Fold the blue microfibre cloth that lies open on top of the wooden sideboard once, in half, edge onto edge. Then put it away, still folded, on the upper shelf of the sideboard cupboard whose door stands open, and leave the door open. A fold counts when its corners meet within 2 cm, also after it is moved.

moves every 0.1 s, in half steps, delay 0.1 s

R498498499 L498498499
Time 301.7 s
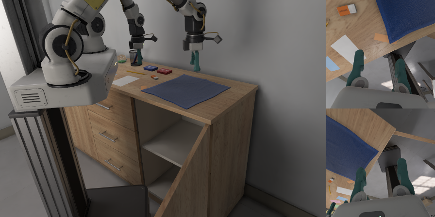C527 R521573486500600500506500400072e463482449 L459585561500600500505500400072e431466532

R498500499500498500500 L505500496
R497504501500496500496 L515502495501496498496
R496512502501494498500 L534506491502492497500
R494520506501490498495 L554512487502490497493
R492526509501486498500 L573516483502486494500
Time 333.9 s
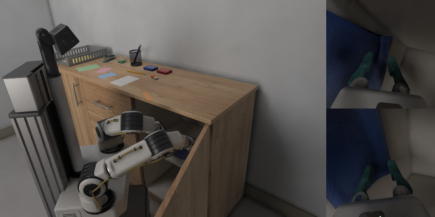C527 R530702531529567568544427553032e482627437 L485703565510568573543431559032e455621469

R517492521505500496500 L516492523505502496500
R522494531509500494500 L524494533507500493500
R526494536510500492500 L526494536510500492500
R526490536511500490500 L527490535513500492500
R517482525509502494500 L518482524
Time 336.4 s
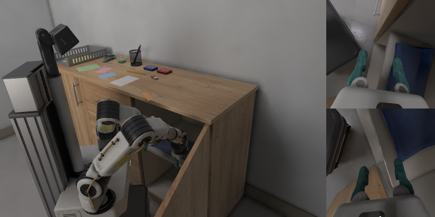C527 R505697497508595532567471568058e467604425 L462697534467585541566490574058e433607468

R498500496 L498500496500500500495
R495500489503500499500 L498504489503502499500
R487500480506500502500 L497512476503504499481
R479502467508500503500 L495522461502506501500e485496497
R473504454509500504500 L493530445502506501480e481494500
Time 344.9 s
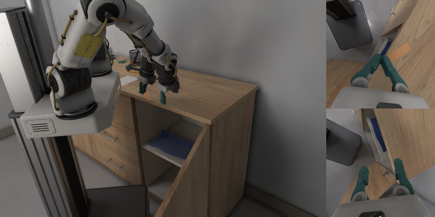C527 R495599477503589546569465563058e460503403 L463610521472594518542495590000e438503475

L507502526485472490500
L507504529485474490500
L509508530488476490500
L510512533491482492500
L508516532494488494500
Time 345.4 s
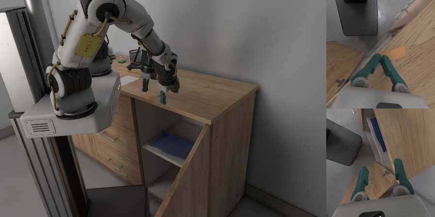C527 R495599477503589546569465563058e460503403 L466612528479598500520504598000e447500486

R498498499 L505516525497494498500
L503512517
L502506508
hold
hold
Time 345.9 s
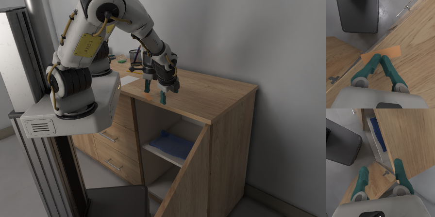C527 R495599477503589546569465563058e460503403 L467616533480598497516506599000e455503491

hold
hold
hold
L498498499
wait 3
L500504500
L502512501501498498500
L502516501
L500514500
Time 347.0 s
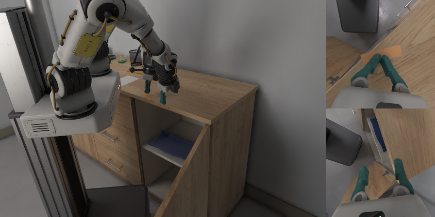C527 R495599477503589546569465563058e460503403 L467617533480598498516506599000e456504491

L498512499498500499500
L497508501
L497504501
L498502499
L497502501
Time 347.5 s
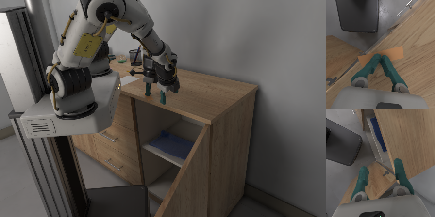C527 R495599477503589546569465563058e460503403 L467620533481598497515506599000e458505492

L497502505
L494502513500504500500
L491502518500506500500
L488502526500508500500
L488500533500508500500
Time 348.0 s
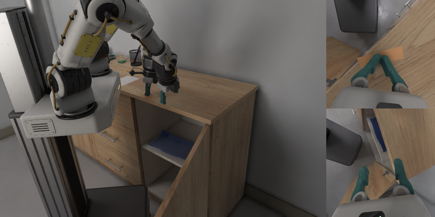C527 R495599477503589546569465563058e460503402 L466621536481598498518506598000e460506495

L486500539500510500500
L485500541500512500500
L484500542500512500500
L485500541502512501500
L486498539502510501500
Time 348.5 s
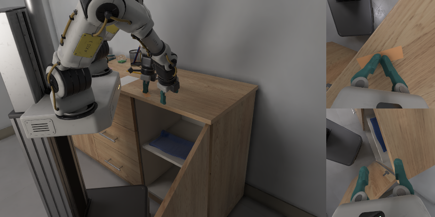C527 R495599477503589546569465563058e460503402 L463621545481598499526506596000e462506500

L489498536501510498500
L489500531501508498500
L489500524500506500500
L492500516500504500500
L496500509
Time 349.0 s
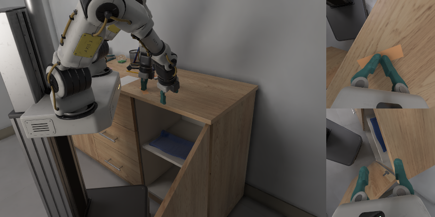C527 R495599477503589546569465563058e460503402 L461621554481598501534506594000e464507507

L497500505502502501500
hold
hold
hold
L498494499
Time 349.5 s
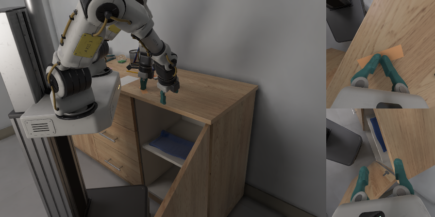C527 R495599477503589546569465563058e460503402 L460621555480598502535506593000e465507507

L500486500500500500510
L499474497500500500508
L501460496500500500528
L498446492
L498436489500502500540
